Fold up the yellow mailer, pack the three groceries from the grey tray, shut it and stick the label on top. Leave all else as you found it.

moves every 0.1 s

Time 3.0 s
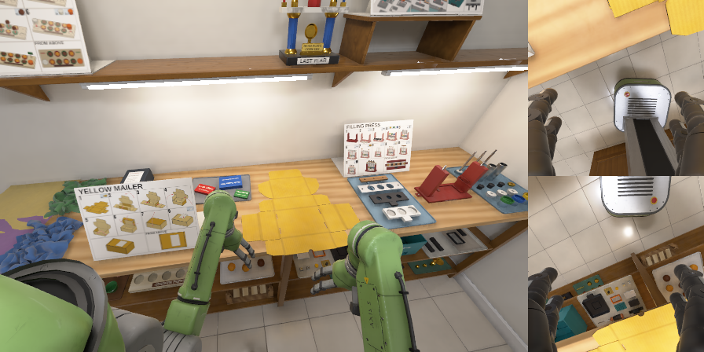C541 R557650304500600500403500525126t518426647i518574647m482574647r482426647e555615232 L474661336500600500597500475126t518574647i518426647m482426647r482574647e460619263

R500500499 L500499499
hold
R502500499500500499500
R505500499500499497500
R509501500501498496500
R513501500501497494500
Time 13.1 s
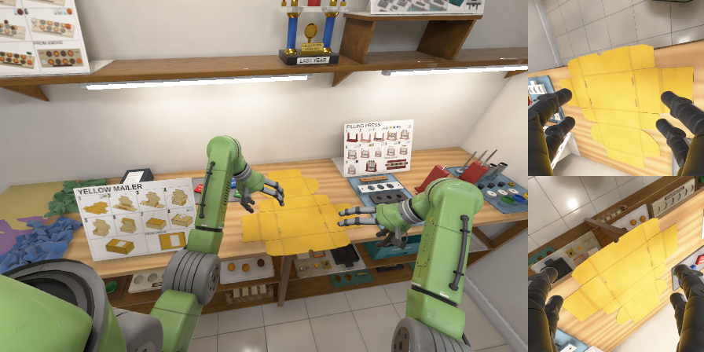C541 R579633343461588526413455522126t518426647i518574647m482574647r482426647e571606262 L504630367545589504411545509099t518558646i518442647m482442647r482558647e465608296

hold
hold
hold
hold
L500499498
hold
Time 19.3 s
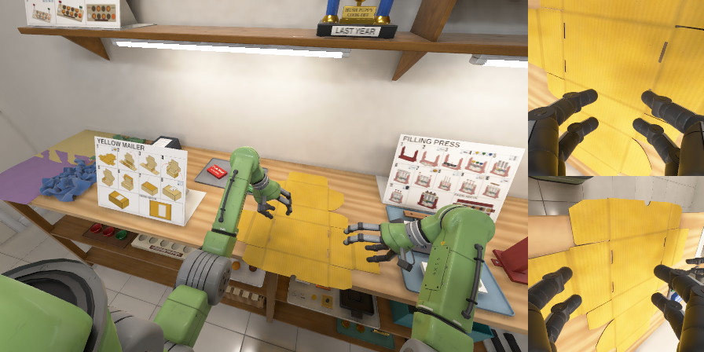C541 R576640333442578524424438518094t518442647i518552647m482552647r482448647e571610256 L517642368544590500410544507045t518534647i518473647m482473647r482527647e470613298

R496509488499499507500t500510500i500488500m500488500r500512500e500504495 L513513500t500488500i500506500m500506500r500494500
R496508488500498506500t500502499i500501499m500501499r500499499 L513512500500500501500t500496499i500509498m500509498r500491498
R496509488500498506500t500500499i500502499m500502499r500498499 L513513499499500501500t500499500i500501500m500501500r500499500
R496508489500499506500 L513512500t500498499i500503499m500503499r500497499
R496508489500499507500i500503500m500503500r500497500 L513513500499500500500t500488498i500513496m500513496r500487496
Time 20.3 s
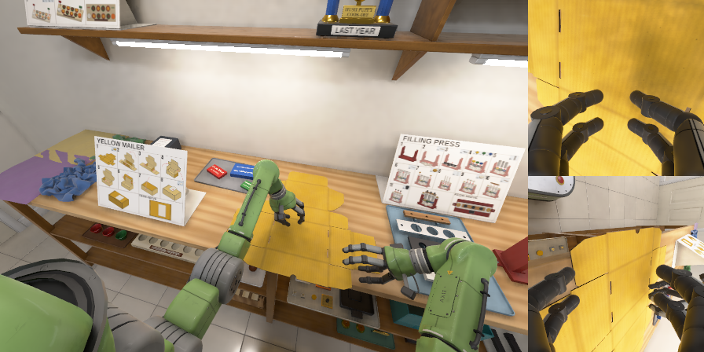C541 R572649321425562521439422515090t518447646i518553647m482553647r482447647e569613249 L531656369542591498410542506029t518523647i518478646m482478646r482522646e476616300

R497506491500499505500 L502512499
R498502496500499502500 L500512499500500500500
L500512499
L499512499
R500499499 L499508500
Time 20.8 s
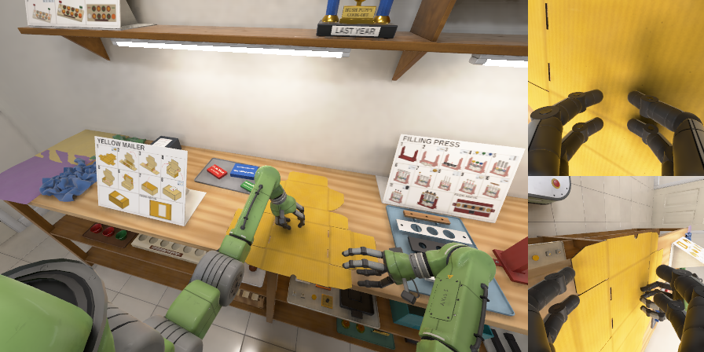C541 R571650320423560520442420515090t518447646i518553647m482553647r482447647e570613249 L531661369542591498410542506026t519519645i518478646m482478646r482521646e477619300

L500507499t500503501
Lt500505502r500503501
Lt500506502
Lt500507503r500504502
Lt500508503r500505502
Lt499509503
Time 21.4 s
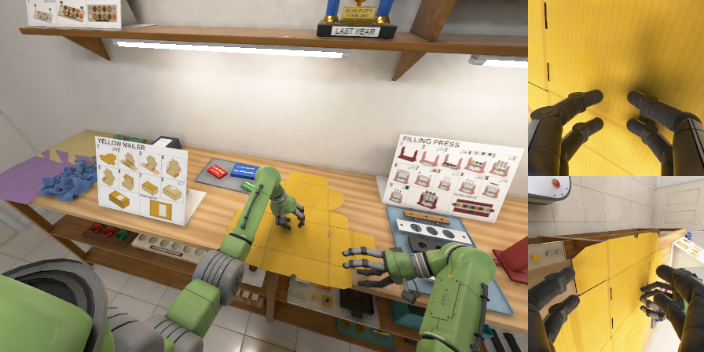C541 R572650320423560520442420515090t518447646i518553647m482553647r482447647e570613249 L531661370542591498409542505026t519520645i518478646m482478646r482521646e477619301

R500501501 Lr500505502
Lt499509503r500505502
R500500500 Lt499510503r500505502
Lr500506502
Lt499511503
R499502501
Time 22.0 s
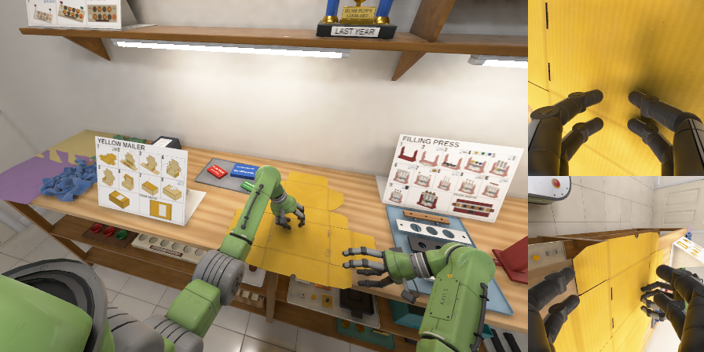C541 R572650320423560520442420515090t518447646i518553647m482553647r482447647e570613250 L532661370542591498409542505027t519521646i518478646m482478646r482522646e477618301

R496508501 L499508498t499511503
R493512502499500500500 L498508498t499511503
R492508502 Lt499512503
R492502502 Lr500506502
R492500501 Lt499513504
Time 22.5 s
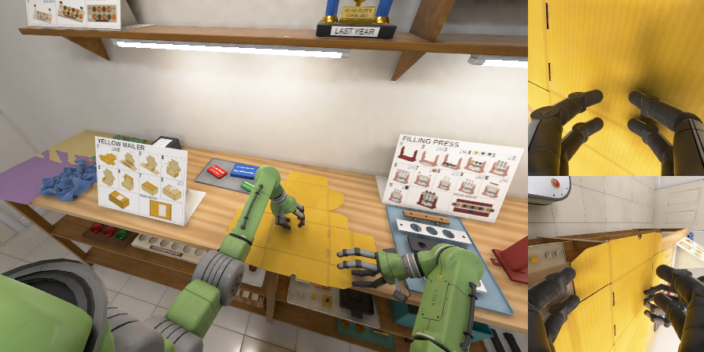C541 R568654321423560519442420515090t518447646i518553647m482553647r482447647e569616249 L531661370542591498410542505027t518521646i518478646m482478646r482522647e477619301

R493499501
R495497501
R496495501500499499500 Lt499513503r500506501
R496493501r500504500 Lt499514503
R496491501499500499500
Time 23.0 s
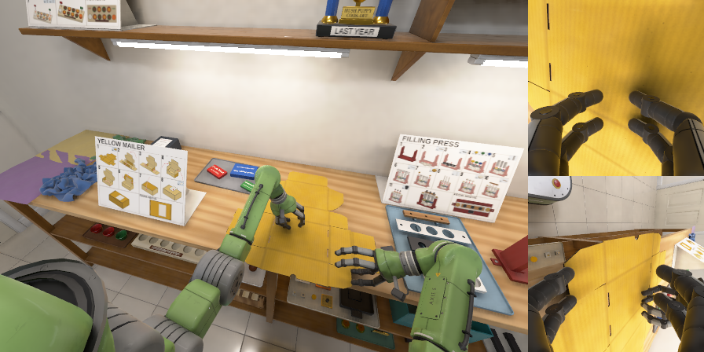C541 R567651321424562519440422515091t518446646i518553647m482553647r482443646e567615249 L531661370542591498410542505028t518522646i518478646m482478646r482523647e477618301

R495490501499500498500t500501500r500506501
R494490502499500498500r500506501 Lt500514503
R494489502500500498500r500507501
R493488502500500498500r500508501
R491489502500499498500r500509501
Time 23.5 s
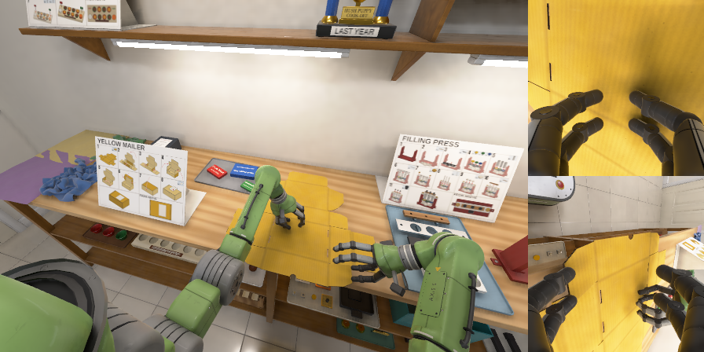C541 R565646322427566518436425516090t518447646i518553647m482553647r482444646e566613248 L531661370542591498410542505028t518522646i518478646m482478646r482523647e477618301

R491490503499499498500r500509501
R490491503499500498500r500510501
R490492503500500498500 Lt500514502
Rr500509501
hold
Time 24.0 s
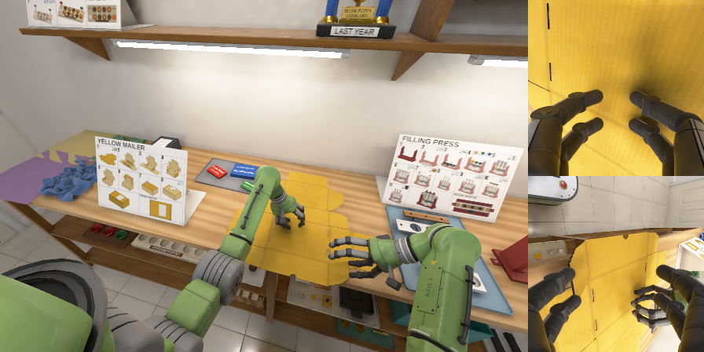C541 R562642323430570518433428517090t518447646i518553647m482553647r482450646e564611248 L532661370542591498410542505028t518522646i518478646m482478646r482523646e477618301

Rr500505501
Lt500513503
R499500500t500503500i500497500m500497500r500506500 L497508499499500500500
R507493498t500508500i500492500m500492500r500509500
R516489496t500512500i500488500m500488500r500512500
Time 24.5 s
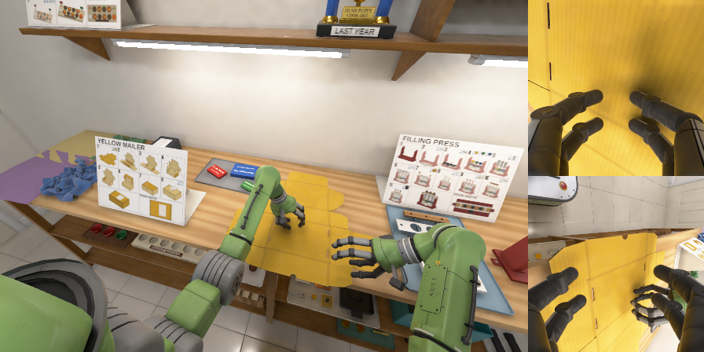C541 R564640322430569518433428517080t518452646i518548647m482548647r482457647e565610248 L532661370543590498410543505028t518522646i518478646m482478646r482523646e477618301

R518500495t500510500i500488500m500488500r500512500 Lr500505502
R513515496t500507500i500488500m500488500r500512500
R510523497499500499500t500504500i500488500m500488500r500512500
R510524497t500507500i500488500m500488500r500511500
R511524497t500511500i500488500m500488500r500505500
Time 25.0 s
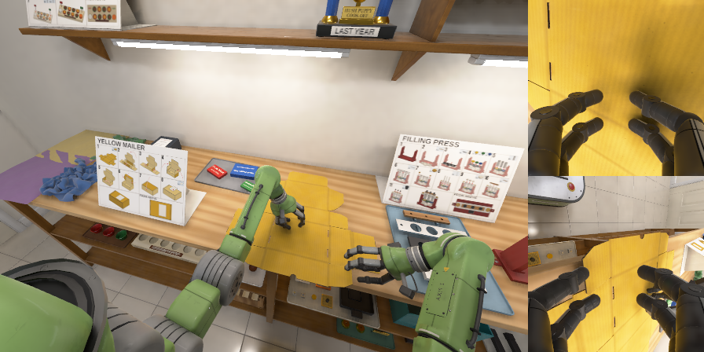C541 R572649320430569517433428517050t518464646i518530647m482530647r482474647e568613249 L532661370543590498410543505028t518522646i518478646m482478646r482523646e477618301

R511524497500500498500t500512500i500495500m500495500r500504500 Lr500505502
R511524497t500510500i500495500m500495500
R508522497t500503499i500493498m500493498r500508498
R498514500t500510497i500479494m500479494r500520494e499504499 Lt500512503
R488505503t500501500i500498500m500498500r500502500e494498498 Le499506499
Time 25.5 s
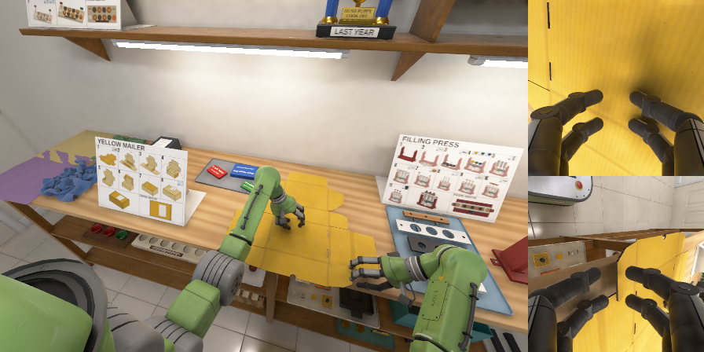C541 R574660319431570517432429517019t518479645i518514644m482514644r482487644e569619249 L531661370542591498410542505028t518522646i518478646m482478646r482523646e476619301

R484500504t500509499i500492498m500492498r500508498e493500497 Le499506500
R484500504t500497502i500510503m500510503r500489503
R487497502501500504500i500507502m500507502
R490496499502500509500 L498508498
R489496499504500514500
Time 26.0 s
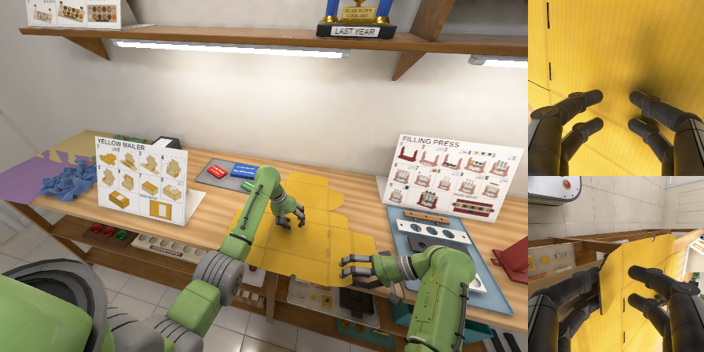C541 R568658320425564519438423516029t518477647i518522646m482522646r482478647e567619248 L531661370542591498410543505028t518522646i518478646m482478646r482523646e477619301

R487496499504500516500
R491497499503500511500 Lt500512503
Lt500512504
hold
hold
hold
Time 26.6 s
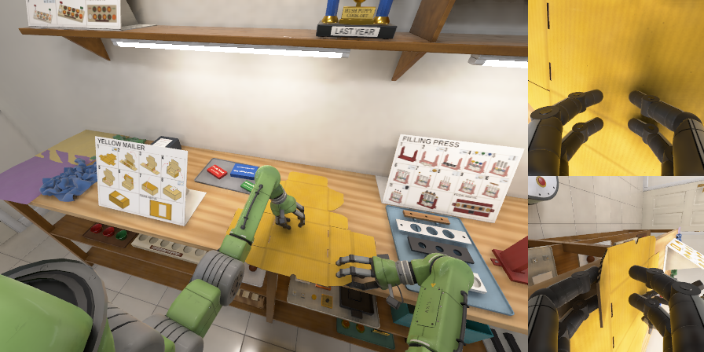C541 R565657320418553521449415513030t518477647i518522647m482523647r482477647e567619248 L531661370542591498410542505028t518521646i518478646m482478646r482523647e477619301

hold
R498499500r500501500 Lr500506502
hold
Lt499513503
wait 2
R500501501499500500500t500505500i500495500m500495500 Lt500513502r500506501
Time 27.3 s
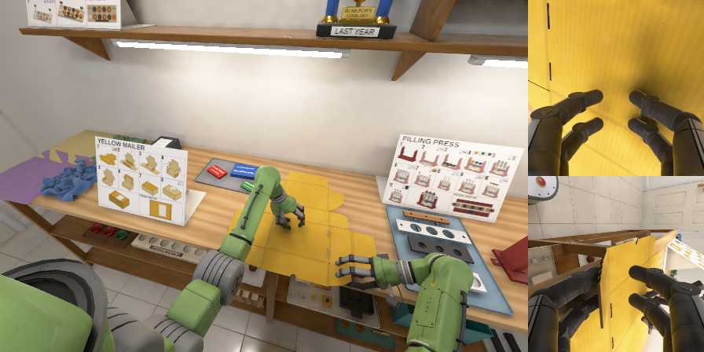C541 R564657320418553520449415513030t518477647i518522647m482522647r482477647e567619248 L531661370542591498410542505028t518522647i518478646m482478646r482523647e477619301

R501503501498501500500
R502504500t500501500i500495500m500495500
R502503500499501501500i500495500m500495500
R502503500498501501500i500495500m500495500r500499500
R502504500498501500500i500495500m500495500
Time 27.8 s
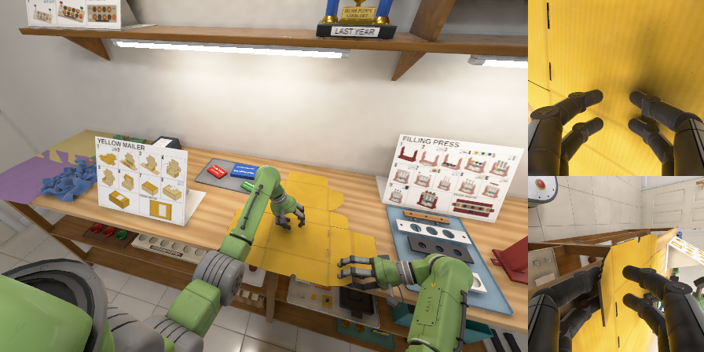C541 R566659320417553520450415516020t518478647i518515647m482515647r482481646e568619248 L532661370542591498410542505028t518522646i518478646m482478646r482523646e477619301

Ri500495500m500495500
Ri500495500m500495500r500495501
Ri500495500m500495500
Ri500495500m500495500
Rt500507500i500493496m500493496r500499501
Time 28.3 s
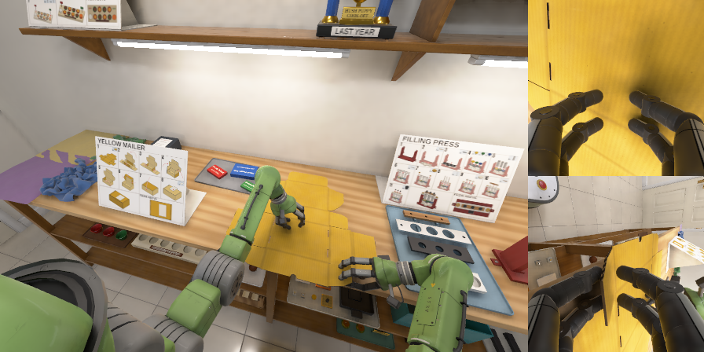C541 R566659320418553520449415517013t518479647i518508647m482508647r482483645e569619249 L532661370543590498410543505028t518522646i518478646m482478646r482523646e477619301

Rt500519497r500510499
hold
Rt500519495
Rt500522492i500497499m500495498r500505499 Lr500506502
Rt500523489i500493497m500491496r500505499
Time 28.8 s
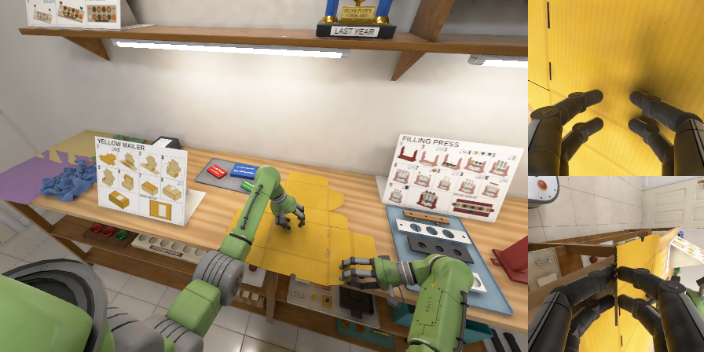C541 R566659320418553520449415517000t518495647i518508645m482508645r482492645e568619249 L531661370542591498410542505029t518522646i518478646m482478646r482523647e476619301

Rt500525485i500488495m500487494r500506499
Rt500524484i500486494m500485493r500506499
Rt500523482m500484492r500507498 Lt500511503
Ri500485493r500507498
R499500500
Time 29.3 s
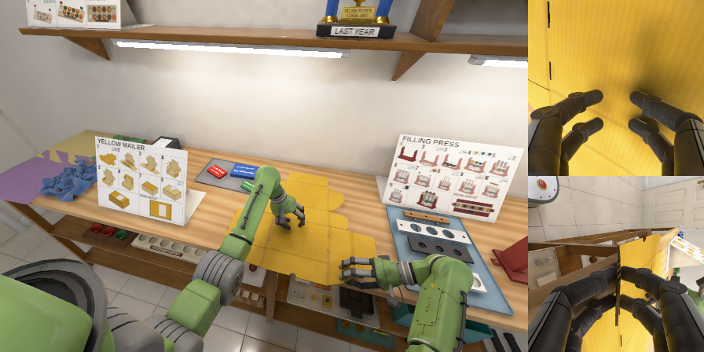C541 R566659320418553520449415516000t519497644i518510645m482508645r482493646e568619249 L531661370542591498410542505029t518522646i518478646m482478646r482523647e477619301

hold
hold
R500498501495503501500 L498508499
R500497502490506503500
R501495503487508503500
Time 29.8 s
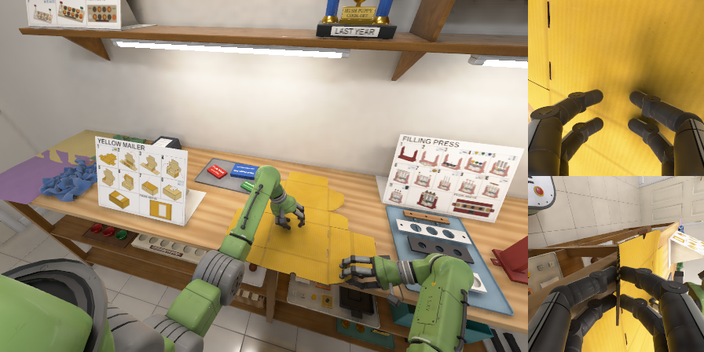C541 R566659321418553520453416527000t519497644i518510645m482508645r482494646e569618249 L531661370542591498410542505028t519522646i518478646m482478646r482523647e477619301

R502494504485510504500 Lt499511503
R503494506483511504500
R504494507481513505500
R504494507480513505500t500501500m500490495r500505498
R504495507480513505500m500487494r500505498
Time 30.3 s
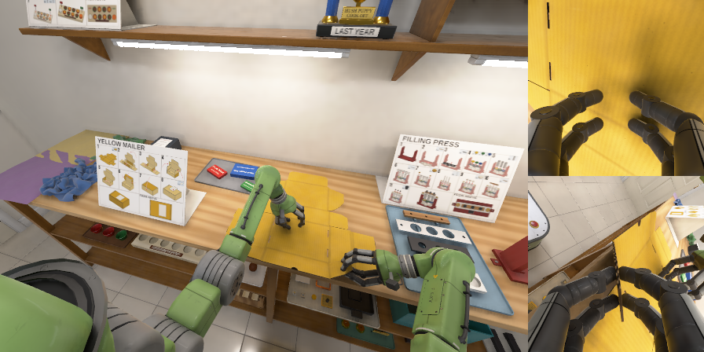C541 R568656324417553519468427561000t518493645i518507644m482512647r482496645e571614252 L531661370542591498410542505028t518522646i518478646m482478646r482523647e477619301

R503497507480514505500t500504500i500487495r500506499
R502498506480514504500t500511497i500493497r500507498
R502499506479514504500t500519494i500496499r500508498
R502499506479515505500t501523490i499497499 Lt500511503
R501501506478515505500
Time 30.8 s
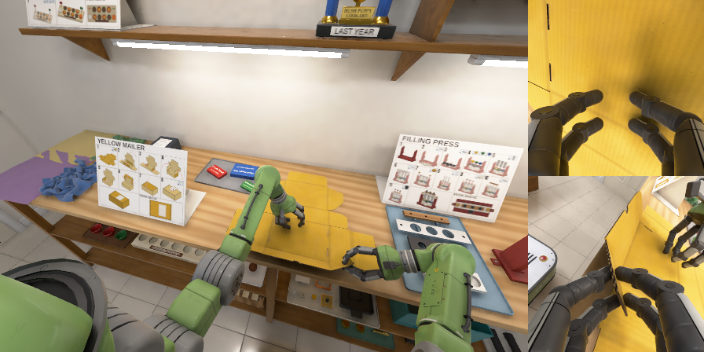C541 R570655327417553520492454589000t518492647i518507645m482515648r482500646e573609255 L531661370542591498410542505028t518522646i518478646m482478646r482523647e476619301

R501501505478516505500
R500501504477516505500
R500501504476516505500
R500500504476516505500t500504497
R499500503476516505500t500505495m500485494
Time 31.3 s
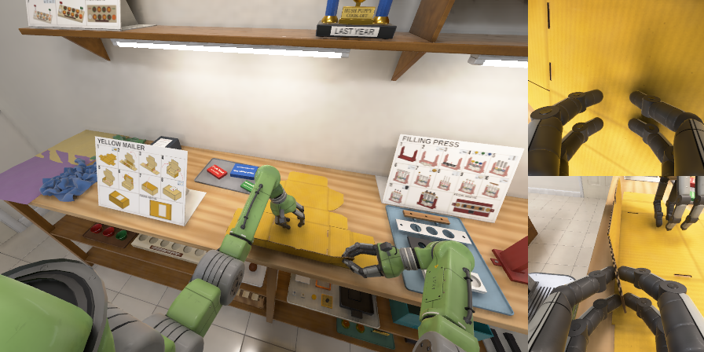C541 R571656329417553520520496598000t518493646i518508645m482515648r482500646e575605258 L531661370542591498409542505029t518522646i518478646m482478646r482523647e476619301

R499500503476516505500t500508492m500486494r500505498
R499500503476516505500t500513490i500494498r500507497 Lt501510503
R499499503477516505500t501517489m500487495r500508497
R498498503477516506500t501519490r500508497 Lr500507501
R498498504478515506500
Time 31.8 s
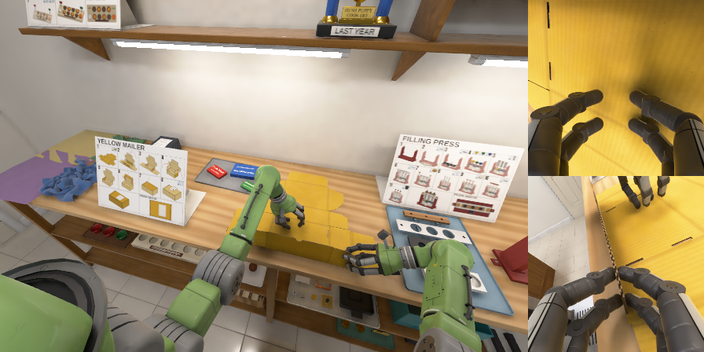C541 R571656330418553520545539581000t518495643i518509646m482516648r482502646e576603259 L531661370542591498409542505028t519522646i518478646m482478646r482523647e476619301

R498498505478514505500
R498498505477515504500 Lt500510503r500506501
R497498505476516504500
R497498506476516503500
R497498507477516502500 Lr500505501
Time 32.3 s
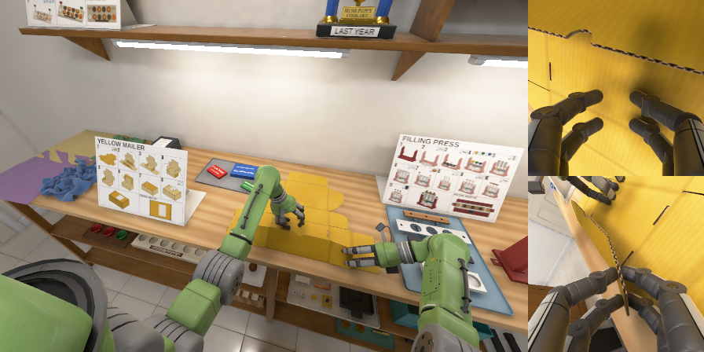C541 R570655332420557519559569542000t519497643i518511647m482517648r482503645e576602260 L531661370542591498409542505028t518522646i518478646m482478646r482524647e477619301

R497499506480514502500
R498499506483512502500
R498499505487510501500
R498500504491508501500i500491497r500502499 Lr500504501
R498501503495505501500i500493497m500480494
